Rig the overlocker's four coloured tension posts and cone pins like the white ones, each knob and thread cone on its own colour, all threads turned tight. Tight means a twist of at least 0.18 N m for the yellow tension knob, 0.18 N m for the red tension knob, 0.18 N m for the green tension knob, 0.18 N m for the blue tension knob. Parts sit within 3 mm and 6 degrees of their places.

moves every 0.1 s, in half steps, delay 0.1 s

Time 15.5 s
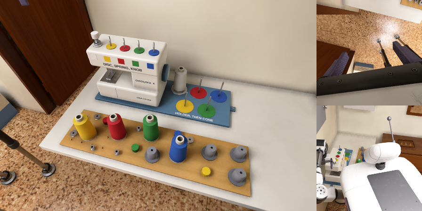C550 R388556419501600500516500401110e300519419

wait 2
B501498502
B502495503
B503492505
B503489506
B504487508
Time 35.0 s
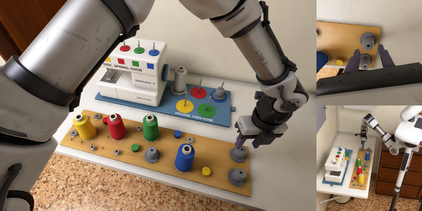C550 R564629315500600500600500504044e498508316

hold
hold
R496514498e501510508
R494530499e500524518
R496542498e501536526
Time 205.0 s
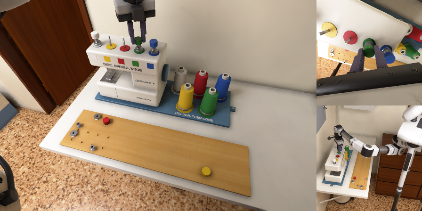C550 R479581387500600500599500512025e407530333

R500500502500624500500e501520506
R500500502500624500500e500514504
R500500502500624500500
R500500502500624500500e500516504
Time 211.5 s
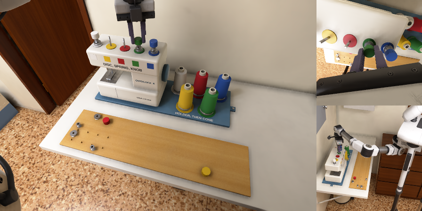C550 R479581388500600500600500496024e408530333

R500500500500620500500
R500500500500620500500e500514504
R500500500500620500500
R500500500500620500500e502510504
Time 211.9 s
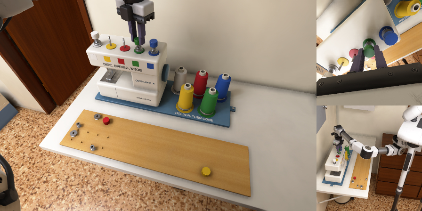C550 R479581388500600500572500430024e407533334

R500500500500620500500
R500500500500620500500e502510504
R500500500500622500500
R500500500500622500500e502510504
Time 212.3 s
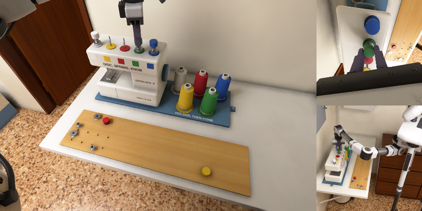C550 R479581388500600500497500400024e407536335

R500498500500620500500
R500498500500618500500e502510504
R500498500500610500500
R500498500500602500500e502504502
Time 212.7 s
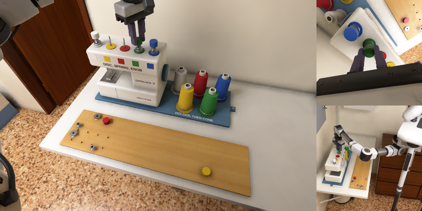C550 R479581388500600500424500435024e407538335

R500498500500592500500
R500500500500584500500
R500500500500574500500e502504502
R500500500500566500500
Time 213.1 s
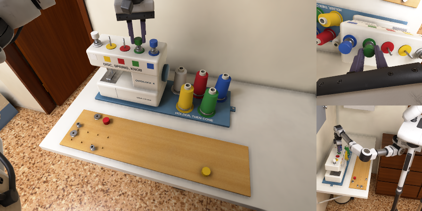C550 R479581388500600500400500493025e408540336

R500500500500554500500
R500500500500540500500
R500500498500524500500
hold
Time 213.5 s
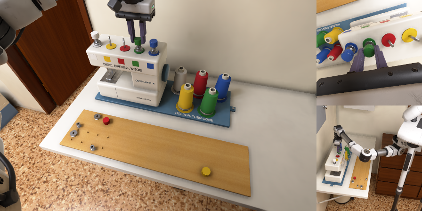C550 R480581388500600500405500530025e408541336

R500500500500504500500
hold
hold
R500500500500516500500e498494498
R500500500500526500500
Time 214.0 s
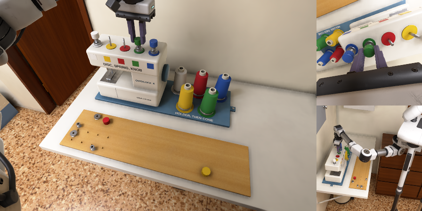C550 R480581388500600500406500534024e408541336

R500500498500522500500
R500500498500512500500
hold
R500500500
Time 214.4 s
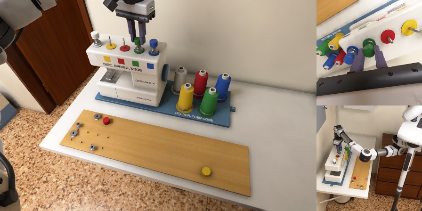C550 R480581388500600500411500546024e408541336

hold
hold
R500500500500500500511
hold
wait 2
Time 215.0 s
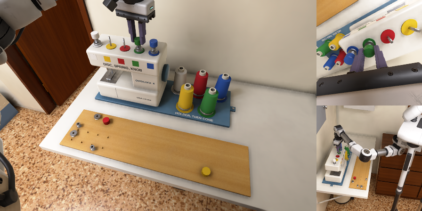C550 R480581388500600500411500546026e408541336

hold
hold
R500488500
R500468500e504474498
R500438500e509440493
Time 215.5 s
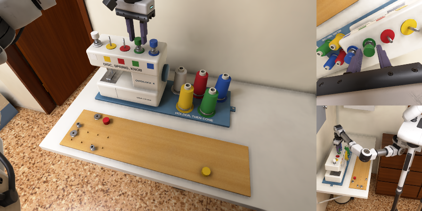C550 R480579388500600500411500546035e408541336

R500412498e513430491
R500394498e521434492
R502388498e527440493
R500386500500498500500e531440493
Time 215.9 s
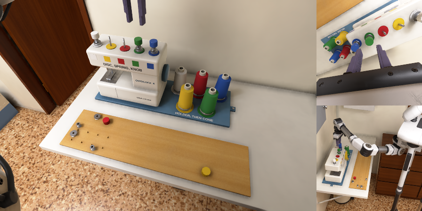C550 R479559388500600500411500546035e412526334

R500386498500494500500e533442490
R498386496500490500500e535442488
R491388493500484502500e533442485
R480394486500480500500e520438476
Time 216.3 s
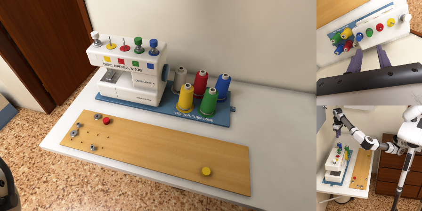C550 R479536387500600500408500540035e418514331

R465406477500478500500e500434462
R450438467500478500500e469448457
R437480456500480502500e435476459
R429526453500480500500e407504461
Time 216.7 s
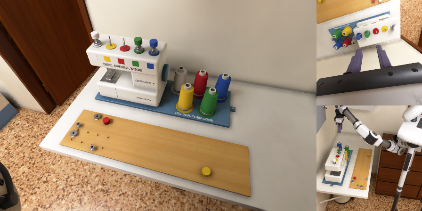C550 R471522382500600500404500528035e417505325

R429560455498478500500e400528466
R435582459498478500500e405548472
R442592462498480500500e413554473
R448596465500480500500e420550468
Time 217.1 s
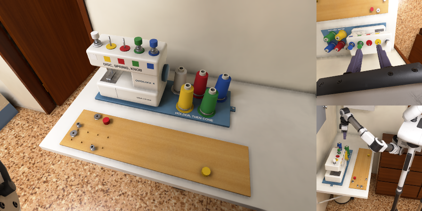C550 R458534373500600500401500513035e398509319

R452598469500478500500e430546467
R457602470498478500500e438546468
R461606474498480500500e445548470
R463606478500480500500e451548471
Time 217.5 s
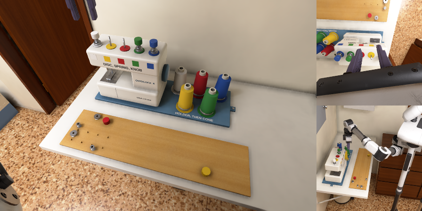C550 R449554367500600500400500498035e383519312

R466606479500478500500e455550473
R468606481500478500500e461548474
R472610481500480500500e465548476
R474610483500480500500e469548477
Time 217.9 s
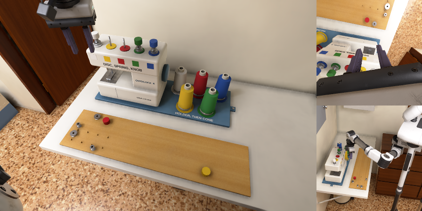C550 R441579362500600500402500482035e372531305

R478610486500478500500e474546481
R481610488500478500500
R483612490500478500500
R483612490500480500500e485554488
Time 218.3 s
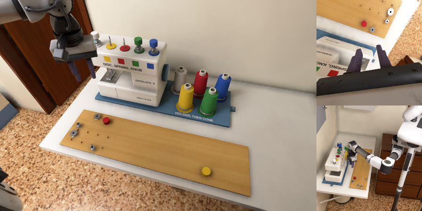C550 R438599359500600500405500469035e368538302

R487612491500480500500e489550491
R489610495500478500500e496552498
R492610497500478500500
R494600499500482500500
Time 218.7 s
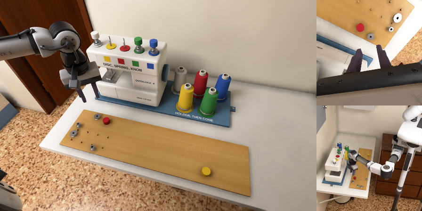C550 R435621358500600500410500456035e366550301

R498580498500486500500
R500552500502490500500
R500530500
R498514500
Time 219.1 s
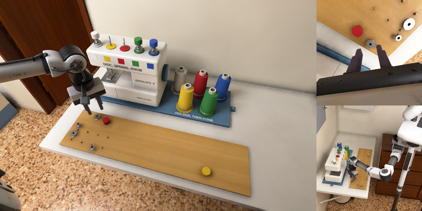C550 R435636358500600500415500448035e366559301

hold
hold
R500500500
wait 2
R498514498
R497528494
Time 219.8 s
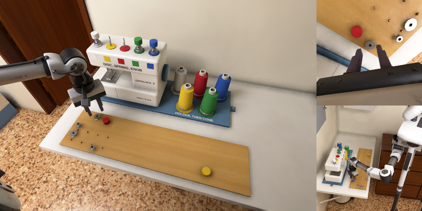C550 R435637358500600500415500448035e366560301

R498538496
R500538498498500500497
R500528500
R500514500
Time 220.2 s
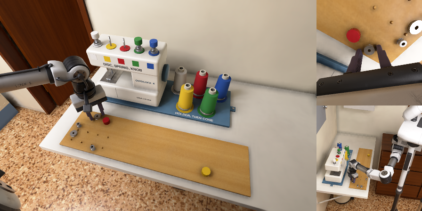C550 R435645357500600499415500448035e367565301

hold
R498502500500500500497
hold
R500502500500500500497
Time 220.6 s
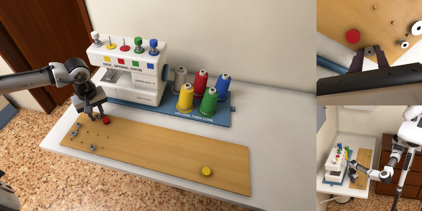C550 R435645357500600500415500448030e367565300

hold
R500502500500500502497
hold
R498502498500500500497
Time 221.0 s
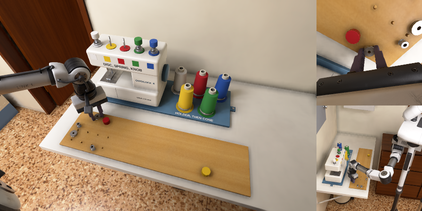C550 R435645357500600500415500448024e367565301

hold
hold
R500482500
R500458500500500502497
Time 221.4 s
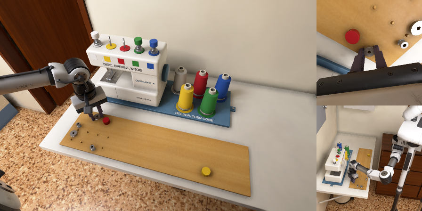C550 R434645357500600500415500448023e367565300

R502426500
R502406500500498500500e494450499
R504394504500494500500e498442504
R509392509500486500500e501444508
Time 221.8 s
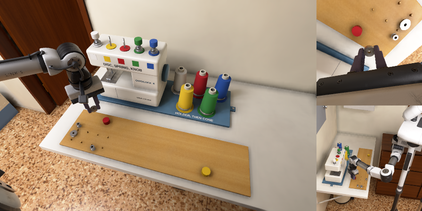C550 R435630357500600500415500447023e366558300

R516392514498476500500
R522392522498470500500e514446523
R529400529500466500500e523450532
R534404535500466500500e530450537
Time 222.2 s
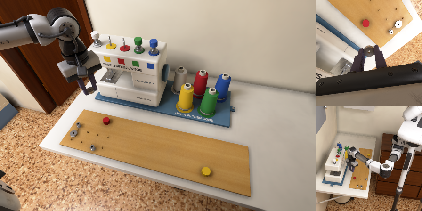C550 R438608360500600500425500433023e367547303

R541408542500464500500e539448542
R545412550500466500500
R552420555500466500500
R556426558500466500500
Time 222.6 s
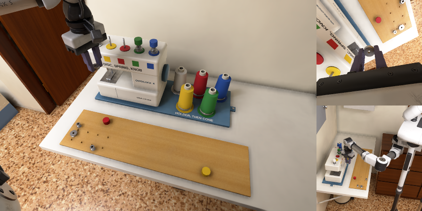C550 R446590369500600500444500417023e375537311

R561434564500464500500e568458553
R563440568502464500500e574460553
R563450568502466500500e578468550
R559464564502468500500e575482546
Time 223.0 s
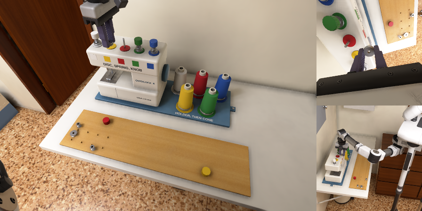C550 R458577382500600500466500406023e389529322

R545484550500472500500e558490532
R529500531500478500500
R512510515
R503512506
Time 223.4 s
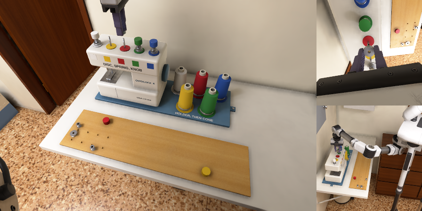C550 R467574391500600499484499401023e402527330

R500508500502500500500
hold
R500500500
hold
